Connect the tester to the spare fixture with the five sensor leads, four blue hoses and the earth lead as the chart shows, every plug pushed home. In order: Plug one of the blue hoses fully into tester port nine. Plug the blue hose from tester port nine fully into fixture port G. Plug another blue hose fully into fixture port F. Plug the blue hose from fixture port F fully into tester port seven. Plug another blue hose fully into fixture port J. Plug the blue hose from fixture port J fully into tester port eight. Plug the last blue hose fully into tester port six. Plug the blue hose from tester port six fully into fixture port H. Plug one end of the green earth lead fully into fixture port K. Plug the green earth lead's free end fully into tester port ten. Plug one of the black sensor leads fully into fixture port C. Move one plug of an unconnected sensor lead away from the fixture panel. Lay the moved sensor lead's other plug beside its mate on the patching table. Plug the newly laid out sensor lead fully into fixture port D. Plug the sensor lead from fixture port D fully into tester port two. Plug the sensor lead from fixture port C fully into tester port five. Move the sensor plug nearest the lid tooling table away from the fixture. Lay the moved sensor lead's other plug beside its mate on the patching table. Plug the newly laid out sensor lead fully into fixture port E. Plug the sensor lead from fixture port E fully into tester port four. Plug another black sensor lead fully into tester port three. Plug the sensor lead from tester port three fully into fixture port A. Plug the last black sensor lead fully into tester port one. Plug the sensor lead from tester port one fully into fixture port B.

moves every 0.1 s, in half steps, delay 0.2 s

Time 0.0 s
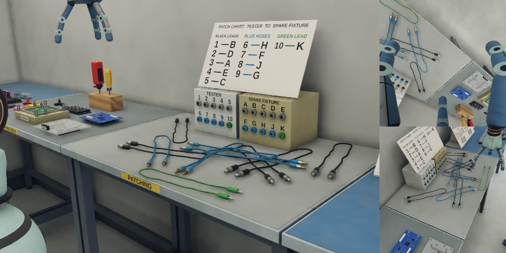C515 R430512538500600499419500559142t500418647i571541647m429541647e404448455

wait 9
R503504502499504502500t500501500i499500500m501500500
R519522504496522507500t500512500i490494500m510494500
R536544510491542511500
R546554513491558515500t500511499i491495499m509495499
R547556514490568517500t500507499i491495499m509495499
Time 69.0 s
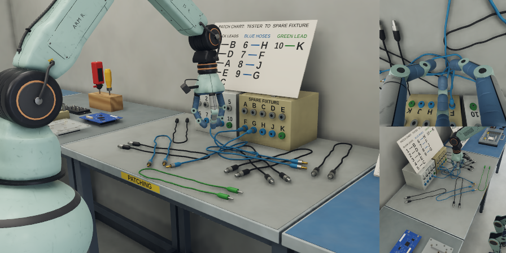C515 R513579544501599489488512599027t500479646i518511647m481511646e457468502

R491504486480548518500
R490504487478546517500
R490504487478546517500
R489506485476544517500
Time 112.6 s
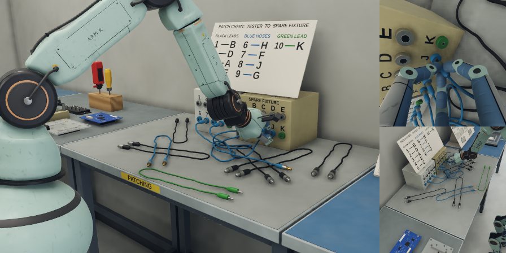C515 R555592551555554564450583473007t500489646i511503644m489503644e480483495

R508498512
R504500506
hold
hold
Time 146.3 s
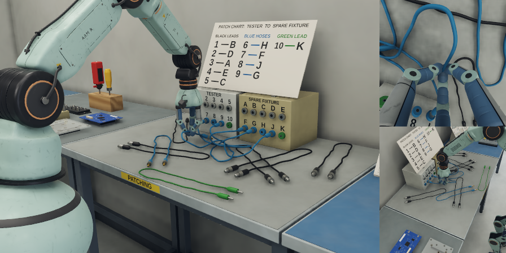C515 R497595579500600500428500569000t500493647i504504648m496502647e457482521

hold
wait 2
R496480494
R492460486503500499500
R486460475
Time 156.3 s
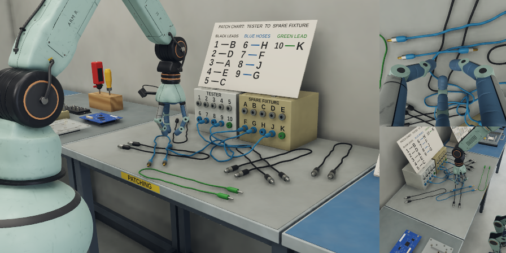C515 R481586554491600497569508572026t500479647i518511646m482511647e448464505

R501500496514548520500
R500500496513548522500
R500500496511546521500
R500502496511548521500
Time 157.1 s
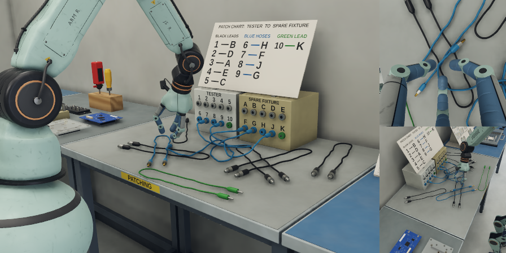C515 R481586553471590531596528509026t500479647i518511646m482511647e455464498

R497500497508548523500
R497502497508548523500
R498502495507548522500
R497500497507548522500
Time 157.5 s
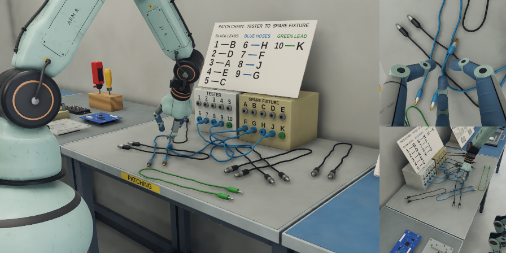C515 R480586553471583548587543477026t500479647i518511646m482511647e456463495

R497500497507548522500
R497502497507548522500
R495502496507550520500
R495502496505550521500
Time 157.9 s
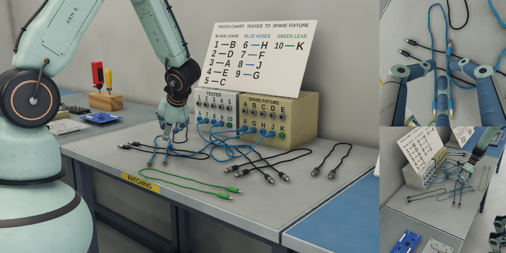C515 R480586553479576561565558451026t500479647i518511646m482511647e457462493

R495502496505550521500
R494502498505550519500
R494502500504550519500
R494502500503550520500
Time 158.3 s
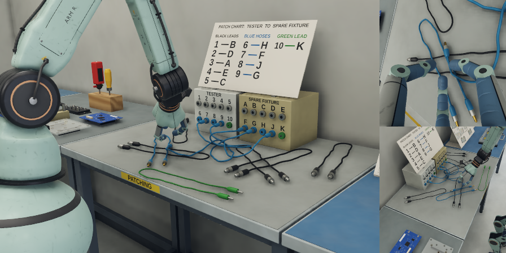C515 R479586552492571570532568435026t500479647i518511646m482511647e456461492

R496504500502544518500
R497508501501536513500
R499508504502524507500
R501504503501510503500
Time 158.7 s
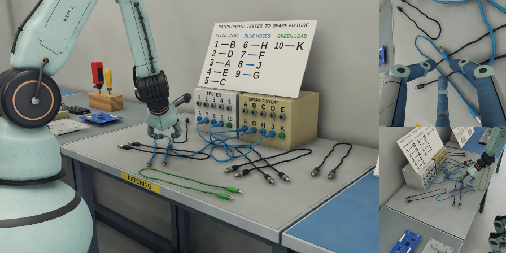C515 R479587552508570571497572430026t500479647i518511646m482511647e453460493

R500502500
hold
hold
R506504528t500503499i497498499m503498499
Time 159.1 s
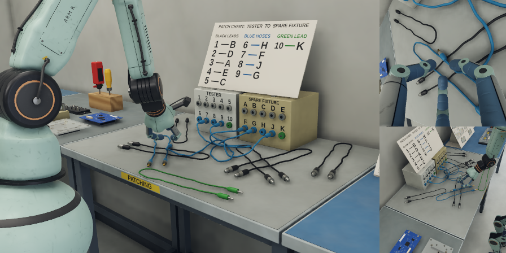C515 R479588552513569571487572432026t500479647i518511646m482511647e452460495

R514510557t500508496i490494495m510494495
R520516570t500504499i496497498m505497498
R522522571t500508497i490494495m511494495
R519526567t500498501i501501501m499501501
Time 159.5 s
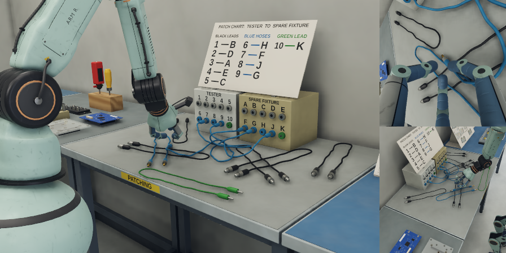C515 R481590560513570571487572432015t500484644i513508644m487508644e453462498

R516528558t500495502i505503503m494503503
R512528541t500494503
R506526524i505503503
R503524510
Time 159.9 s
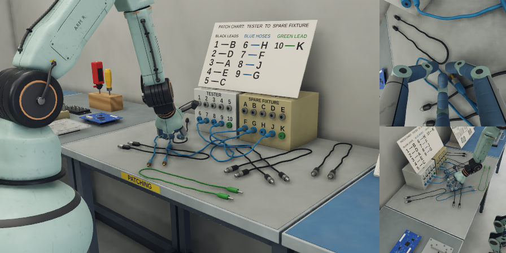C515 R485596574513570571487572432016t500482645i513508645m487508645e456469507

R499522502
R491514501
R483506500
R474502501m499501501
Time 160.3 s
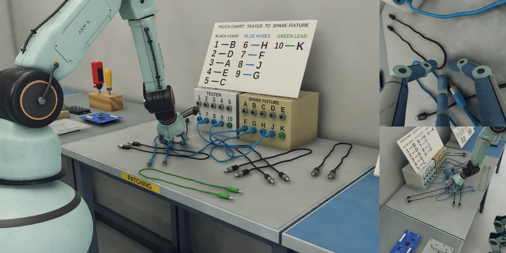C515 R485601576513570571487572432022t500481647i516509647m484509646e459474511

R472502500m499502501
R471502502i500502500
R474502501m499503501
R485502501m498503501
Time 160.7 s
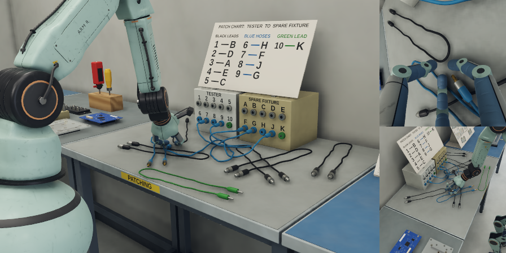C515 R480601576513569571487572432021t500481647i517508647m484508646e457474512

R496498500i500503500
R504484500m497503501
R507468492m497503501
R501456453i500499500m499501500
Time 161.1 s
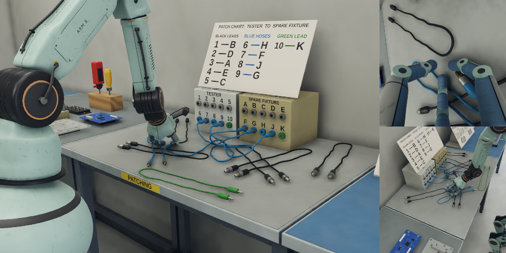C515 R477601577513570571487572432022t500481647i517510646m484509646e455473513

R493452414m501499500
R492458394
R496472400
R498486439
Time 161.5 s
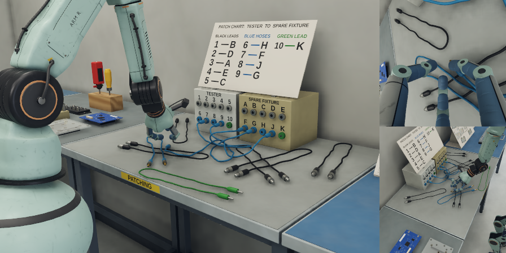C515 R477591564513569571487572432023t500481647i517510646m482511647e452465503

hold
hold
hold
R505508521503498503500
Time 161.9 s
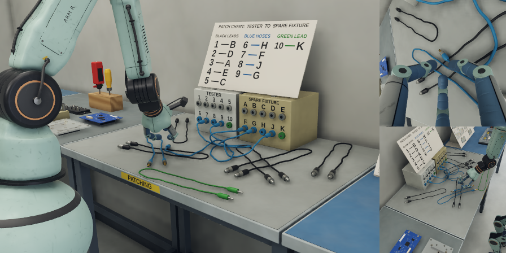C515 R477588553513569571487572432023t500481647i517510646m483510647e451460495

R509518544506496507500
R510530557508496507500
R509534559509498505500
R506536545505500504500
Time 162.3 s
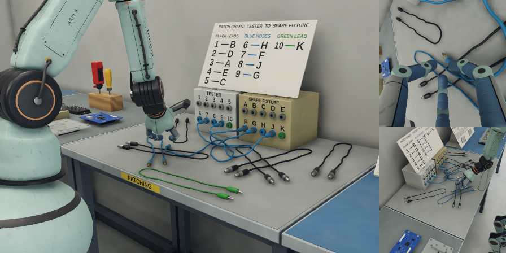C515 R478591559510568573486573434023t500481647i517510646m483510647e454463498

R504534529503500503500
R503532514502500501500
R503528503
R500518500
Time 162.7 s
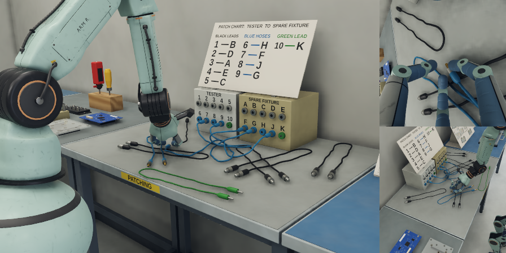C515 R479599568507565575484575436023t500481647i517510646m483510647e460472507

hold
hold
Ri501504502m500505501
Ri501505502m500506501
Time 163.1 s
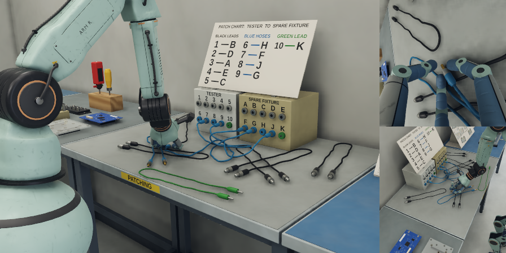C515 R479601568507565575485576436020t500481647i516506645m484506646e462475509

R498504493i501506502m500507501
R498502484
R496502477i502507502m499508501
R497504475i502507502m499508501
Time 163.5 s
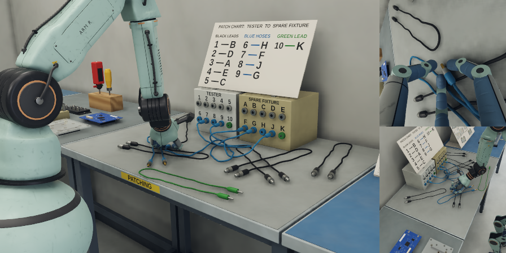C515 R479601568507565576485576436020t500481647i516507646m484506646e462475509

R497502486i502507502m499508501
R499500497
R500508500i502507502m499508502
R499516497
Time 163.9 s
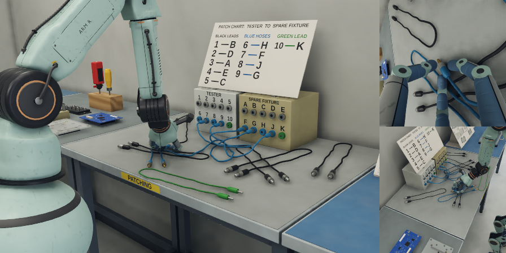C515 R478601564508565576484576437022t500481647i516509647m483509646e462474507

Ri503507502
hold
Ri504510502m500509501
Ri504511502m500510501
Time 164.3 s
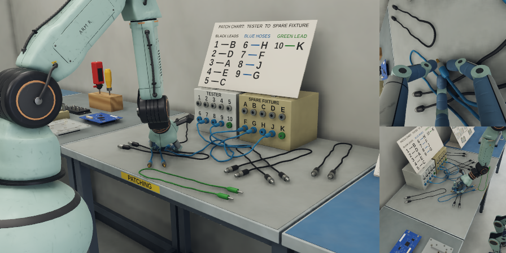C515 R479601564508565576485576437021t500481647i516507646m483508646e463474507

hold
Ri504512503m500511502
Rt500508500i499502501m514494496
Ri489496500m519491489
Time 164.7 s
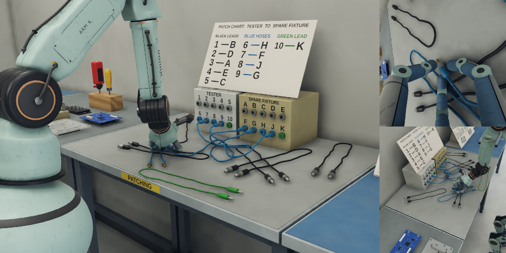C515 R478601564508565576485576437021t500481647i516507645m483508646e463474507

Ri483493492m519491489
Rm519493487
R499506502t500505498m521497486
Rt500508497m521499487
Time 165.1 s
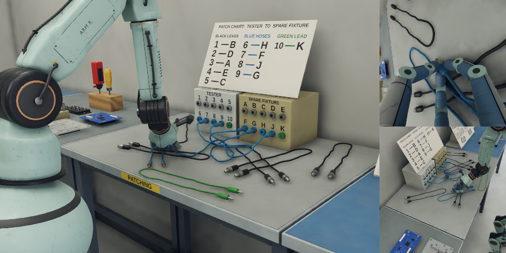C515 R478602564508565575485576436009t500485648i514503646m491500642e463475507

Rt500511495
Rt500513494
Rt500514494i484496492
hold
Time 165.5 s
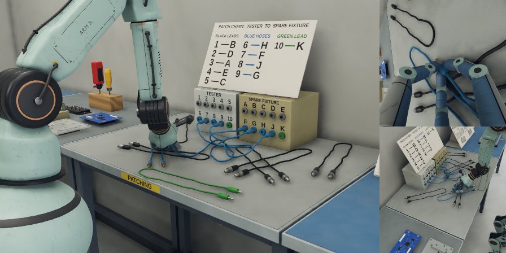C515 R478602564508565576485576437008t500487647i515503645m493501641e463475508

hold
R500500500t500491500i503506502m488509506
R500494500t500490499i504507501m486511506
R500492500t500489499i504508501m485512506
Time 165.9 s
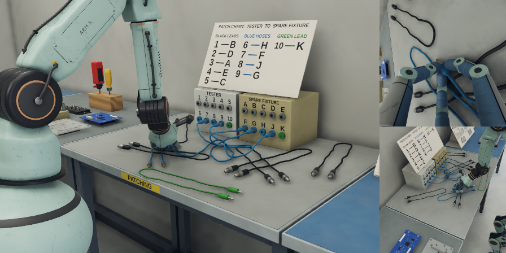C515 R478602564508565576485576437007t500488647i515504645m493502642e463475508

R498494499t500496500i503507501m488510505
R498498499t500501500i500503500m491508503
Ri499501500m494506502
R500506500m497505501
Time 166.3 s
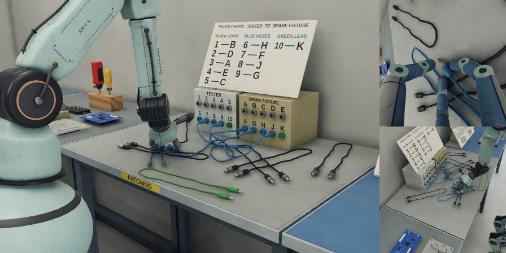C515 R478600564508565575484576436028t500478646i518511646m480511647e462474507

R498512499
R498518499i500501501m499504501
R498520499m500505501
R499518502m501507501
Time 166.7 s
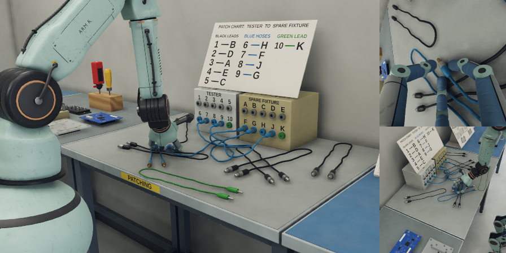C515 R479601564507565576484576436026t500480646i517508646m478510647e462474507

Ri501507503m502509502
Ri502508503m503511502
Ri502509503
Ri503510504m504512502
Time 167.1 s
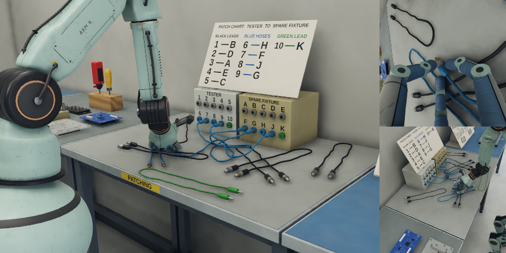C515 R478602564507565576484576436023t500480646i516504645m479506647e463475507

Rt500505501i495503502m507502500
Rt500508500i480494490m520494491
Rm522495489
Ri485496491
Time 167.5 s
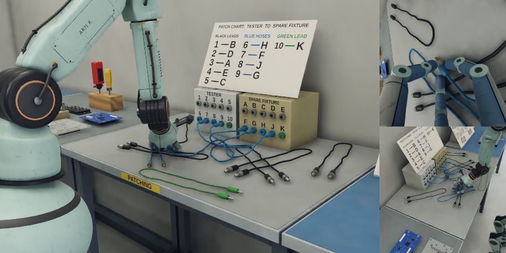C515 R478602564507565575484575436018t500482647i515503646m481504647e463475507

Rt500506499i487498493m515502493
Rt500509498m515503494
Rt500512497
Rt500514496
